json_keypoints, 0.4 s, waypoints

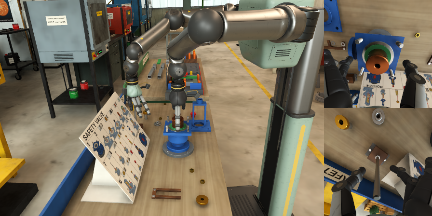R 653 -133 903, 0 0 -100, -51 86 0, 58, tips 0 -39 145, 23 102 129, 0 37 147, -23 101 131. L 453 74 934, -1 -3 -100, 17 99 -3, 122, tips 0 71 145, 23 -103 129, 0 -68 147, -23 -102 129. Base. Camera 586 1058 1434, -6 -91 -40, -100 8 -4
{"right": {"points": [653.1, -132.4, 1023.2, 672.3, -166.4, 903.2, 632.8, -99.0, 903.2], "thumb": [0.0, -39.3, 145.0], "index": [23.0, 102.2, 129.0], "middle": [0.0, 36.6, 146.9], "ring": [-23.0, 100.7, 130.9]}, "left": {"points": [453.7, 77.2, 1053.8, 465.1, 143.8, 931.9, 441.1, 4.2, 935.7], "thumb": [0.0, 71.0, 145.4], "index": [23.0, -103.0, 128.9], "middle": [0.0, -68.4, 147.2], "ring": [-23.0, -102.2, 129.3]}, "base": [0.0, 0.0, 0.000]}

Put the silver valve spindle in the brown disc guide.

{"right": {"points": [654.0, -134.3, 1023.2, 668.9, -161.6, 902.9, 636.4, -106.1, 903.5], "thumb": [0.0, -32.0, 145.0], "index": [23.0, 102.2, 128.9], "middle": [0.0, 29.1, 146.9], "ring": [-23.0, 103.3, 128.4]}, "left": {"points": [446.8, 146.2, 1109.2, 462.5, 197.4, 987.9, 428.7, 89.5, 990.7], "thumb": [0.0, 57.4, 145.0], "index": [23.0, -102.3, 129.4], "middle": [0.0, -51.7, 146.6], "ring": [-23.0, -102.5, 129.1]}, "base": [0.0, -0.1, 0.000]}
